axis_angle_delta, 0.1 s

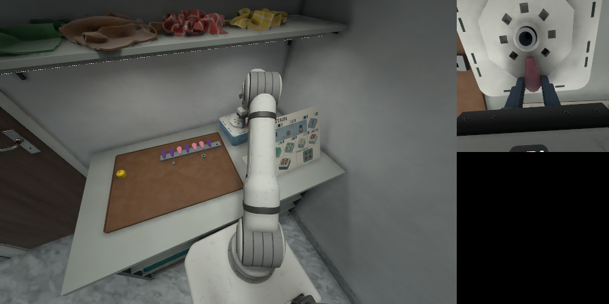R 643 -293 117, 0 0 -100, 4 -100 0, 27. Base. Camera -5 118 707, 61 -28 -74, -41 -91 0

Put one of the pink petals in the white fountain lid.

position: -0.1 0.0 -0.2; rotation: 0.40 0.91 0.00 0.5; gripper: 3.7
base: 0.0 0.0 0.0
